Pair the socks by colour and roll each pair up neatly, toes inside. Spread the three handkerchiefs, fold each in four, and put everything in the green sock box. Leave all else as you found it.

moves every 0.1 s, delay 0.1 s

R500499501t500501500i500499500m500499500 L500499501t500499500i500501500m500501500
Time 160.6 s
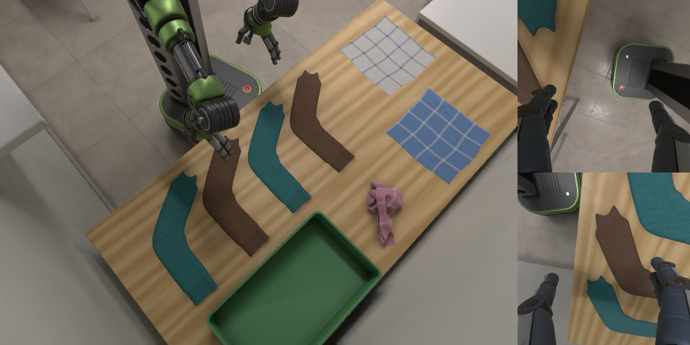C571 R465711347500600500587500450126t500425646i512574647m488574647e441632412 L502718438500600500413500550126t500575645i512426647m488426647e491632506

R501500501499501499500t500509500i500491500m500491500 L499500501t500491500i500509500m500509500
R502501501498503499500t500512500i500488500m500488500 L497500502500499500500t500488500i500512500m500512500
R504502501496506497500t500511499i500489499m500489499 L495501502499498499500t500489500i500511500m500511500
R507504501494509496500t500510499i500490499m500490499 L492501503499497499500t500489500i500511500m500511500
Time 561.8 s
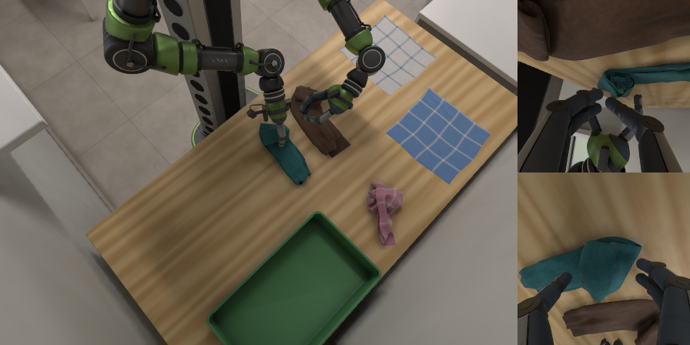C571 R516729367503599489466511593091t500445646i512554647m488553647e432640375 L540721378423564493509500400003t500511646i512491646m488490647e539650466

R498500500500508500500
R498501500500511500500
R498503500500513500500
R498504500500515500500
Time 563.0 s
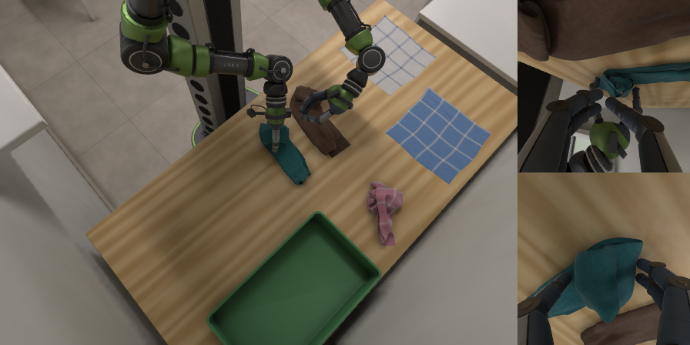C571 R516736367500599489495511599091t500445646i512554647m488553647e439644377 L540721378423564493509500400003t500511646i512491646m488490647e539650466

R500500501
R500500501
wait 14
Rt500505500i500496500m500495500
R499500502
R499500503t500505500i500495500m500495500
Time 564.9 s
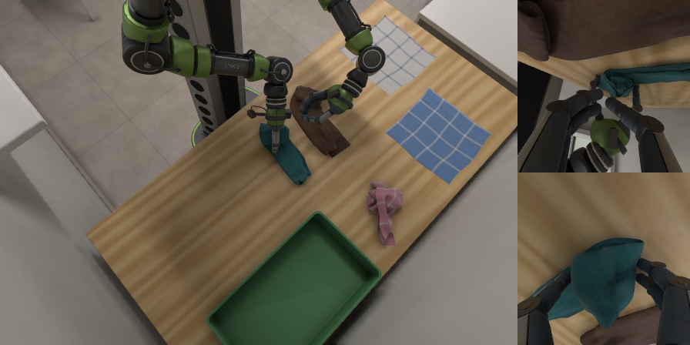C571 R516737367500599489496511599090t500446646i512553647m488553647e440644377 L540721378423564493509500400003t500511646i512491646m488490647e539650466

R499500504t500505500i500495500m500495500
Rt500505500i500495500m500495500
R500499503t500505500i500495500m500495500
R500499503t500505500i500495500m500495500
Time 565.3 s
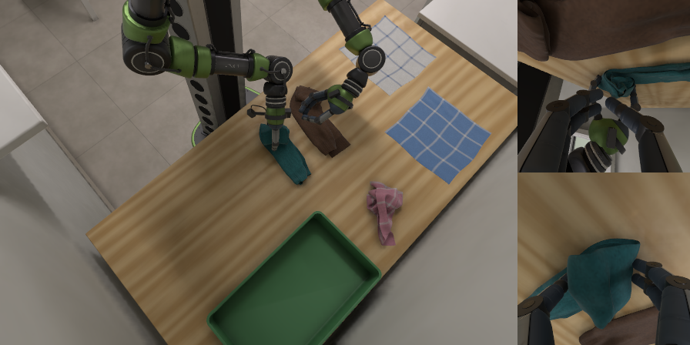C571 R516737367500599489496511599077t500453646i512547647m488546647e440644376 L540721378423564493509500400003t500511646i512491646m488490647e539650466

R500500503t500505500i500495500m500495500
R500500503t500505500i500495500m500495500
R499500503t500505500i500495500m500495500
R499499503t500505500i500495500m500495500
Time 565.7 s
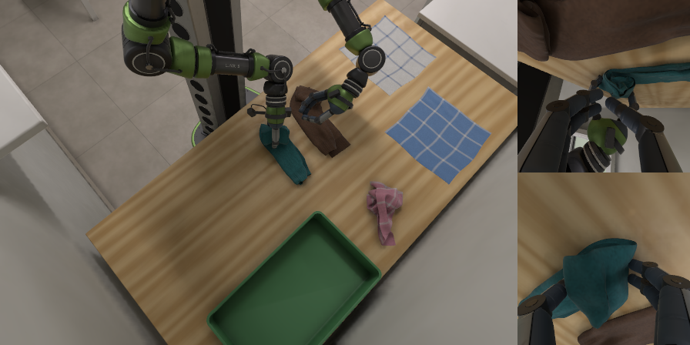C571 R516737368500599489496511599066t500458646i512542647m488541647e440644376 L540721378423564493509500400003t500511646i512491646m488490647e539650466

R499500503t500505500i500495500m500495500
R499500503t500505500i500495500m500495500
R500500503t500505500i500495500m500495500
R500500503t500505500i500495500m500495500
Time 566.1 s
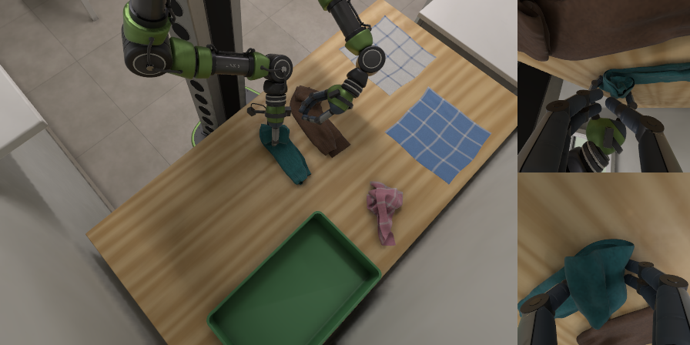C571 R516738369500599489496511599053t500465646i512536647m488534647e440644375 L540721378423564493509500400003t500511646i512491646m488490647e539650466

R500500503t500505500i500495500m500495500
R499500504t500505500i500495500m500495500
Rt500505500i500495500m500495500
R499499503t500505500i500495500m500495500
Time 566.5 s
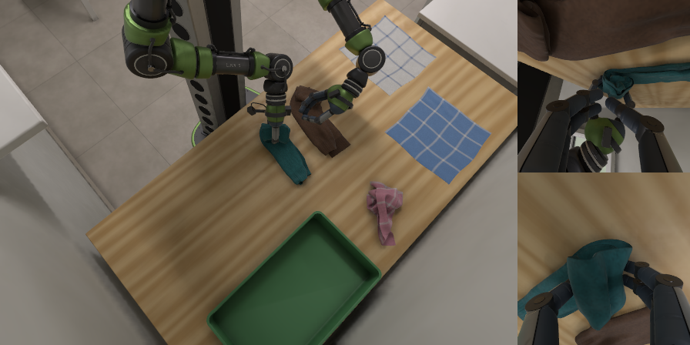C571 R516738370500599489496511599042t500471646i512530647m488529647e441644374 L540721378423564493509500400003t500511646i512491646m488490647e539650466

R499499503t500505500i500494500m500495500
R500499504t500505500i500494500m500495500
Rt500506500i500494500m500495500
R500500503t500506500i500494500m500495500
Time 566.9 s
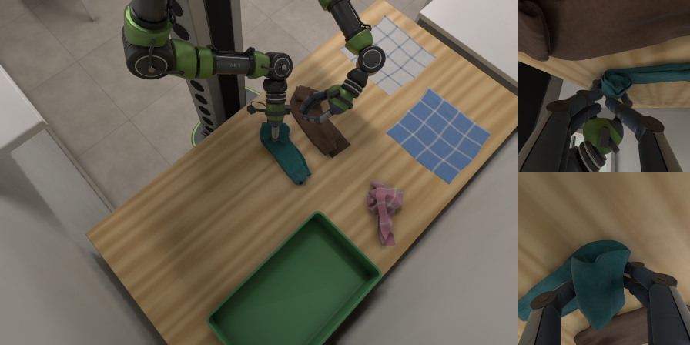C571 R516737371500599489496511599030t500477646i512524647m488523647e441644374 L540721378423564493509500400003t500511646i512491646m488490647e539650466

R499500503t500506500i500494500m500495500
R499500503t500506500i500494500m500494500
R499500503t500506500i500494500m500494500
R499500503t500506500i500494500m500494500
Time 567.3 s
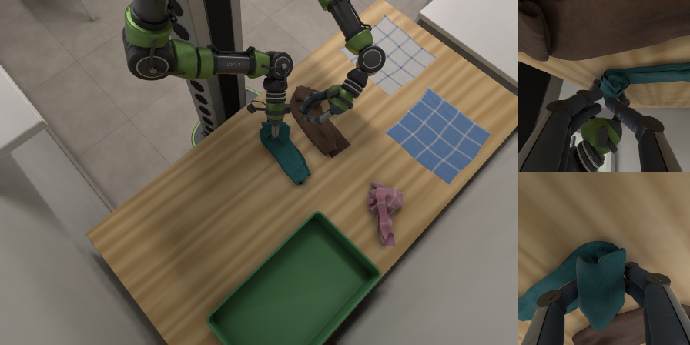C571 R516738371500599489496511599019t500482646i512518647m488519647e441644373 L540721378423564493509500400003t500511646i512491646m488490647e539650466

R499500503t500507499i500494499m500494499
R500500503t500507499i500493499m500493499
R500500503t500507499i500493499m500494499
Rt500502499m500494499
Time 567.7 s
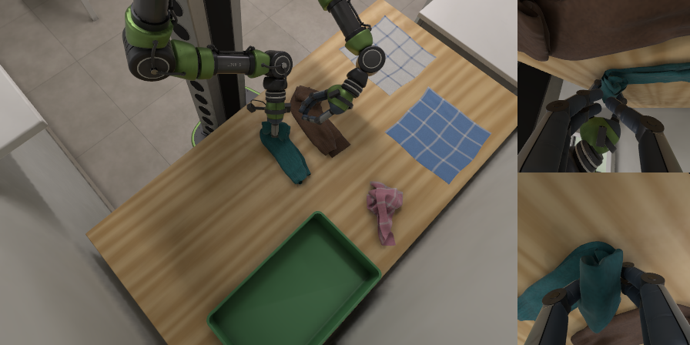C571 R516738372500599489496511599008t500488646i512513647m488513647e442644373 L540721378423564493509500400003t500511646i512491646m488490647e539650466

Ri500493499m500494499
Ri500493499m500493499
Ri500493499
Rt500503499i500492499m500493499
Ri500492499m500493499
Ri500497499m500492499
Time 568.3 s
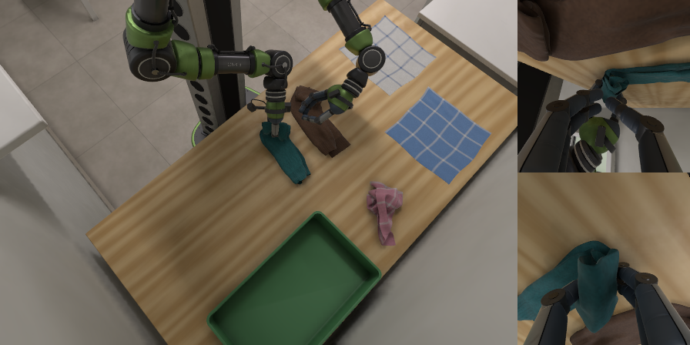C571 R516738373500599489496511599007t500484647i512508649m488509648e442644373 L540721378423564493509500400003t500511646i512491646m488490647e539650466

Ri500497498m500494499
Rt500514494i500488494m500490495
Rt500523489i500480491m500483491
Rt500529484i500475488m500478488
hold
Ri500477488
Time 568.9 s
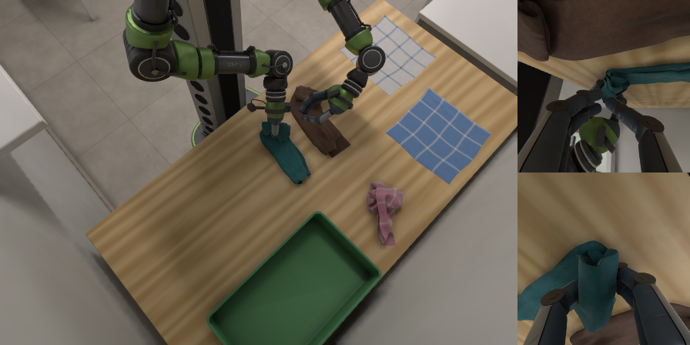C571 R516738373500599489496511599004t500485646i512506648m488506647e442644373 L540721378423564493509500400003t500511646i512491646m488490647e539650466

R499499501
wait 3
R500499501503499500500
R501498501506498500500
R502496501510497499500
R504494501513496499500
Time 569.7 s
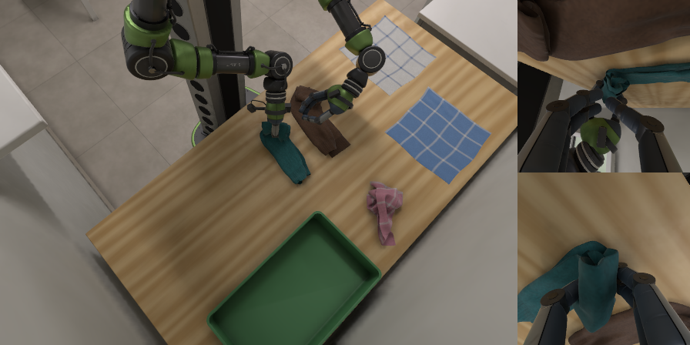C571 R516737373500600495494505600003t500486646i512506648m488506647e440644375 L541721378423564493509500400003t500511646i512491646m488490647e539650466

R503492499516495499500
R500491497517495501500
R492494496517496504500
R485497496516497508500
